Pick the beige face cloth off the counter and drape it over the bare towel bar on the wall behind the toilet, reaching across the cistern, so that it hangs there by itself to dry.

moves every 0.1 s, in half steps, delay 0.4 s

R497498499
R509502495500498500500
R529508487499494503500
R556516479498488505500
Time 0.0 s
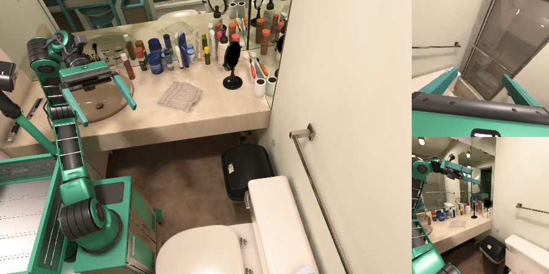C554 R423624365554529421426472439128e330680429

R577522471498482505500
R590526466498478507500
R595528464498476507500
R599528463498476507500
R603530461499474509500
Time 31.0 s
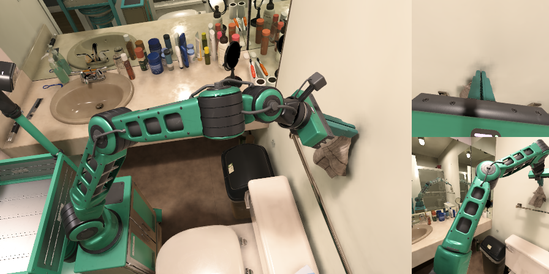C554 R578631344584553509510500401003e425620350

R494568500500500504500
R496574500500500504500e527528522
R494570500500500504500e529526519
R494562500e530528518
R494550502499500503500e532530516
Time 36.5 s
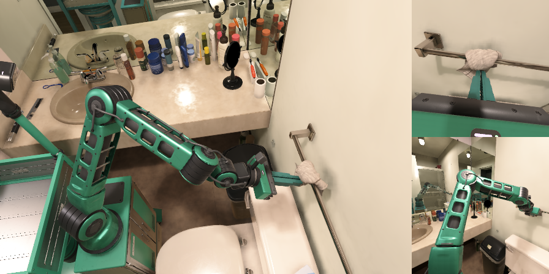C554 R560695343588547509510500401003e412626379

hold
hold
hold
hold
hold
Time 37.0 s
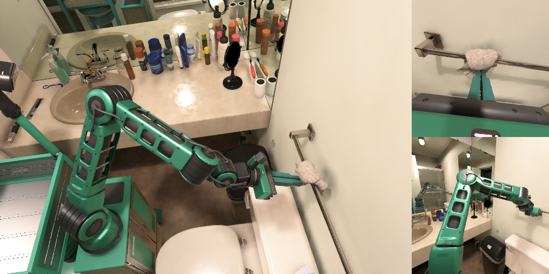C554 R560695343588547509510500401003e412626379

hold
hold
hold
hold
hold
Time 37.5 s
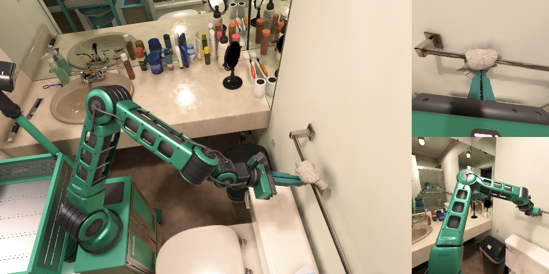C554 R560695343588547509510500401003e412626379

R496496501500500500520
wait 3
R493494498500502500508
R473490497
R451484495499500498527
R427474493
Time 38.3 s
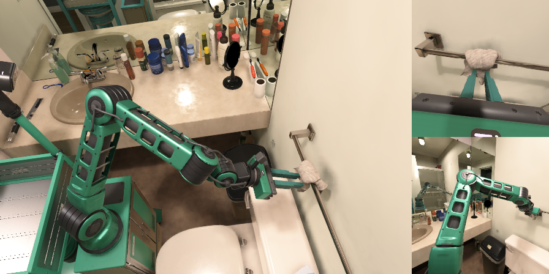C554 R560695343588547509510500401023e412626379

R412466493500500500540
R405456493500500500540e435466482
R414454492500500500540e439470480
R434456495
R454466498
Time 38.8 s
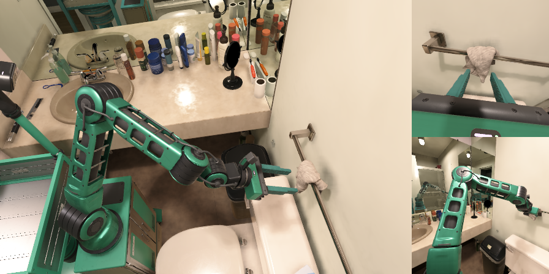C554 R551692342588547509510500400058e404621379

R474480499498500501500
hold
hold
hold
hold
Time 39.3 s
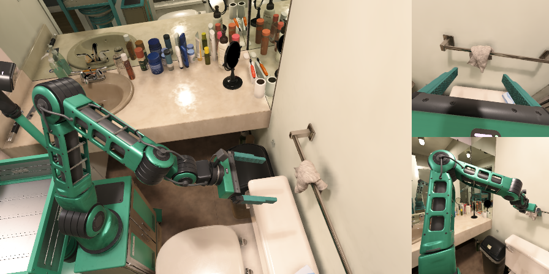C554 R532683340588547509510500400128e383612374

hold
hold
hold
hold
hold
